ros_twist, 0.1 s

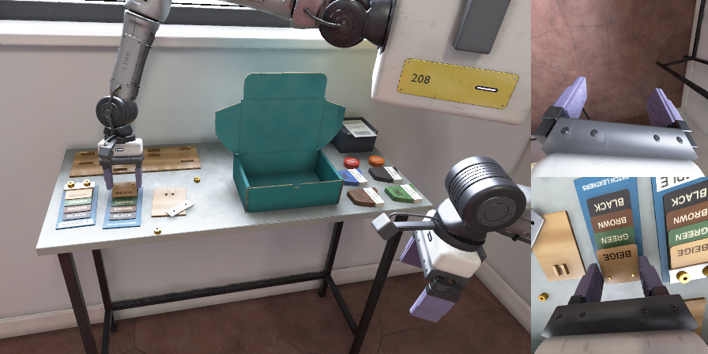R 209 -684 838, 27 14 -95, 44 -90 -1, 56. L 443 -37 963, 2 -16 -99, -100 -9 0, 94. Base. Camera 900 -199 1395, -82 -16 -54, -25 97 8

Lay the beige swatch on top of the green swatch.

right_twist: {linear: {x: 0.000, y: 0.006, z: -0.007}, angular: {x: 0.00, y: 0.00, z: 0.04}}
right_gripper: {position: 0.045}
left_twist: {linear: {x: 0.000, y: 0.000, z: 0.000}, angular: {x: 0.00, y: 0.00, z: 0.00}}
left_gripper: {position: 0.094}
cmd_vel: {linear: {x: 0.000, y: 0.000}, angular: {z: 0.00}}
